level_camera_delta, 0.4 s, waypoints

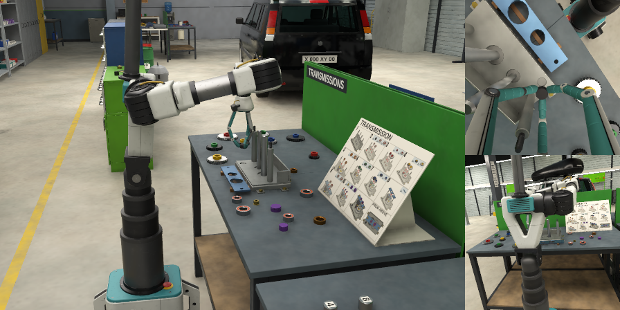R 40 561 1806, -1 100 0, -55 0 84, 18, tips 0 -17 198, 13 8 198, -13 8 198. Base. Camera 665, 0 32 95, 100 0 0

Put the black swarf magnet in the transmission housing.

R500564500500500500485t500513496i485490494m517490494
